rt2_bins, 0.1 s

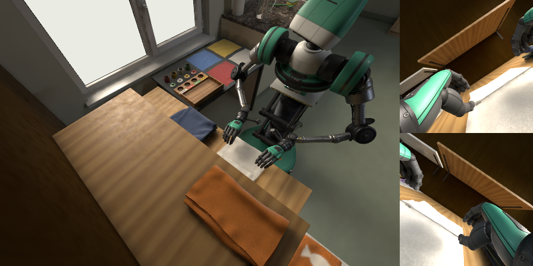R 538 -91 61, 77 18 -61, 60 9 79, 32, tips 15 23 124, 21 70 126, 4 70 125, -12 71 122, -27 73 109. L 542 99 60, 77 -18 -61, -60 9 -79, 31, tips 15 -24 124, 21 -70 125, 4 -70 125, -13 -70 122, -27 -73 109. Base. Camera 1035 202 949, -39 -43 -81, -69 73 -6

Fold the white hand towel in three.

0 123 128 129 129 127 128 170 128 128 128 128 128 128 128 128 128 128 128 128 128 128 128 122 128 130 128 128 128 172 128 128 128 128 128 128 128 128 128 128 128 128 128 128 128 128 128 128
